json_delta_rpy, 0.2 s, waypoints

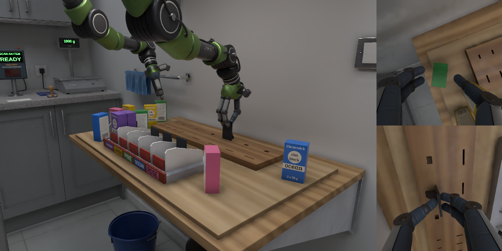R 650 -72 99, -14 0 -99, -99 0 14, 6, tips 0 -12 145, 12 10 147, -12 11 147. L 657 393 148, 30 -2 -95, -42 -90 -12, 56, tips 0 37 145, 12 -36 147, -12 -36 147. Base. Camera -68 -743 338, 60 76 -25, 78 -62 0

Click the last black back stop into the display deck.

{"right": {"position": {"x": -0.1, "y": 0.1, "z": -0.1}, "rotation": {"roll": -0.4, "pitch": 0.0, "yaw": -0.4}, "grip": 0.00, "thumb": {"thumb_x": 0.0, "thumb_y": 5.0, "thumb_z": 0.0}, "index": {"index_x": 0.0, "index_y": -6.0, "index_z": -0.5}, "middle": {"middle_x": 0.0, "middle_y": -6.0, "middle_z": -0.5}}, "left": {"position": {"x": -0.3, "y": 0.3, "z": 0.8}, "grip": 0.43, "thumb": {"thumb_x": 0.0, "thumb_y": 0.0, "thumb_z": 0.3}, "index": {"index_x": 0.0, "index_y": -0.1, "index_z": -0.1}, "middle": {"middle_x": 0.0, "middle_y": -0.1, "middle_z": -0.1}}, "base": {"forward": -0.1, "left": 0.3, "turn_left": 0.0}}
